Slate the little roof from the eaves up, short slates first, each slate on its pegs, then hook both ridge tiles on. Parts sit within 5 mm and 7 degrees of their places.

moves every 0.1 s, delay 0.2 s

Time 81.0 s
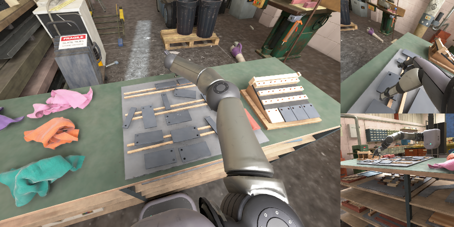C553 R520614408489588546597499525055t513493604i512586605m505537562r492534555e538566315 E486553

hold
hold
hold
hold
R501505496499499500500
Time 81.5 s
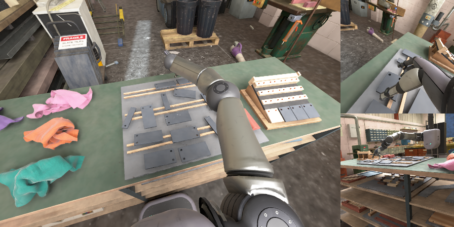C553 R519614408489588546597499525055t513493604i512586605m505537562r492534555e538566315 E486553

R503511494
R503517494499498500500
R502518496
R501516497
R500513498
R499509498
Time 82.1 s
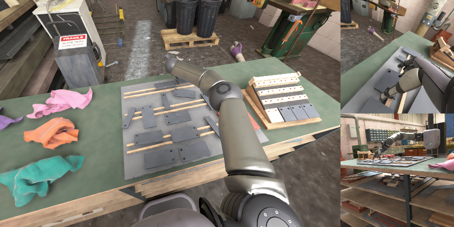C553 R520619406488589545596500527055t513493604i512586605m505537562r492534555e540567315 E486553

R499506499
hold
hold
hold
hold
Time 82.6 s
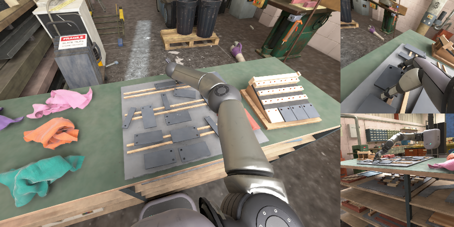C553 R520624406488589545596500527055t513493604i512586605m505537562r492534555e539569315 E486553

hold
hold
R499498498
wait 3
R500498499t499505500i500495500
Rt500505500
Ri500495500
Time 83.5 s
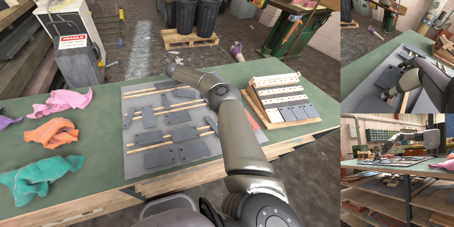C553 R520624406488589545596500527055t513494605i512585605m505537562r492534555e540569315 E486553

Rt500504500i500495500
Rt500502501i500496501
Rt500507501i500492501m500500499r500500499
Rt501512501i501488501m500500497r500500497
Ri501489501
Rt500513501i501489501m500500497
Rm500500497r500500498
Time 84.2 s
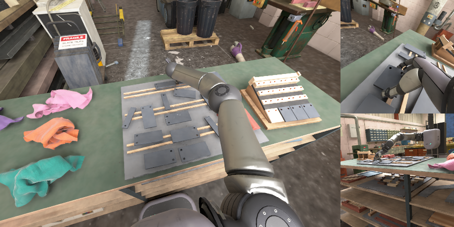C553 R520623406488589545596500527047t513498605i512579605m505537561r492534554e540569315 E486553

Rt500512501r500500498
Ri500488501m500500497r500500498
R499497498
R500494498m500500498r500500498
R501490495500498500500m500500498
R505486491501495499500
